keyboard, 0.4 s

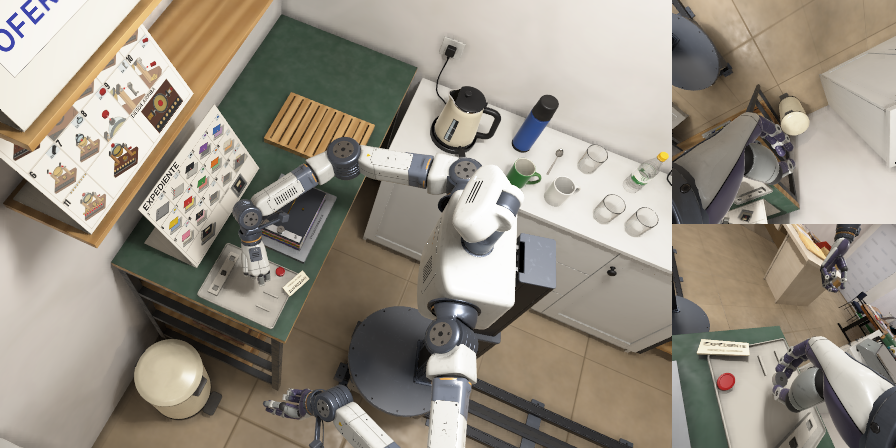R -70 1612 647, -2 100 0, 28 0 -96, 16, tips 15 31 124, 24 63 125, 6 62 125, -10 43 57, -22 41 52. L -22 1543 251, -93 31 19, -31 -95 4, 10, tips 15 -34 124, 24 -59 125, 7 -60 125, -10 -40 66, -21 -39 59. Camera 1703, 9 89 45, 100 -10 0

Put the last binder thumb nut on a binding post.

R> d38 r19 w49 q31 x15 thumb -1 -5 2 index 0 2 1 middle -1 2 0 little 0 0 -1 L> x1
